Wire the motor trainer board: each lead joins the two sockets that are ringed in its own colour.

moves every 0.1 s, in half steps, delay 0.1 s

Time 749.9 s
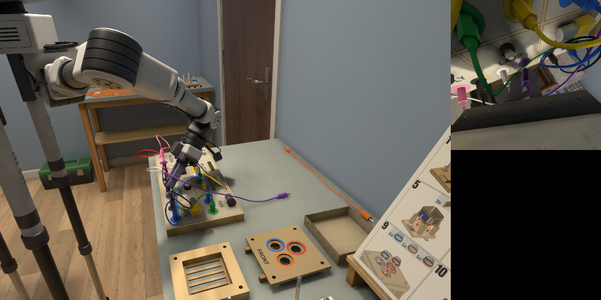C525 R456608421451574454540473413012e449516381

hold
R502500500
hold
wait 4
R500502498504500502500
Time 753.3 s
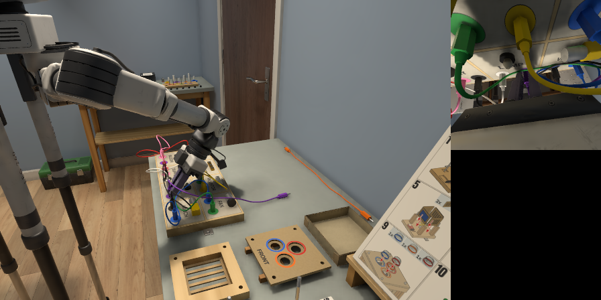C525 R458612419444579474542500409012e441523372

R498496500
hold
hold
R498508500
R498518500
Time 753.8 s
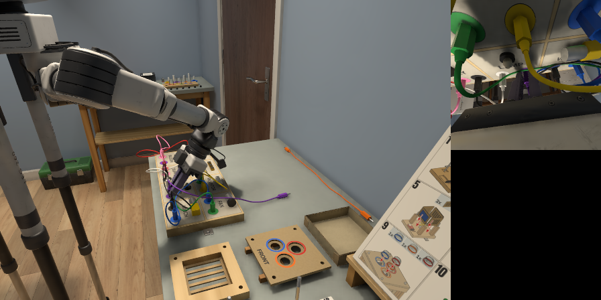C525 R458612419445580475542500409012e441522372

R498520500
hold
R498514500
R498506500
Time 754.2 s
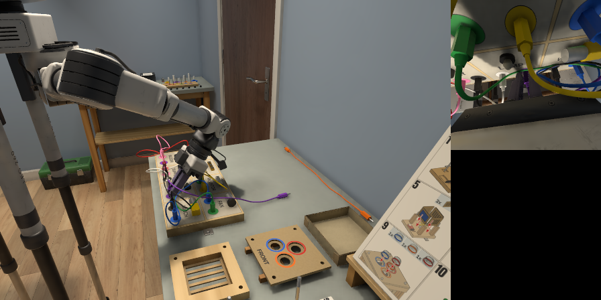C525 R458612419443578474542499409012e442523373

hold
hold
hold
R500500500500500500500
